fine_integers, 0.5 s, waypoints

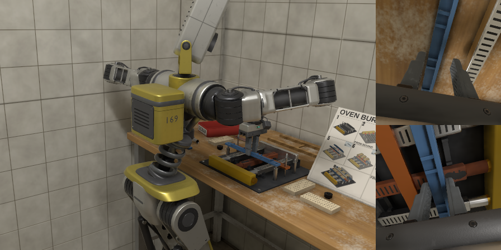R 332 -66 73, 0 0 -100, -100 1 0, 24. L 277 363 41, 0 0 -100, 100 0 0, 39. Base. Camera -728 -1010 602, 59 75 -29, 79 -61 3
33163,-6602,7278,22104,-22299,-37,2350,27742,36332,4058,-22240,-22178,22,3949,0,0,0

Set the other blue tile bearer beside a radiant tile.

30711,-17749,8592,22199,-22343,-208,23,31604,22023,8739,-22241,-22174,13,4349,-4,-1,-1
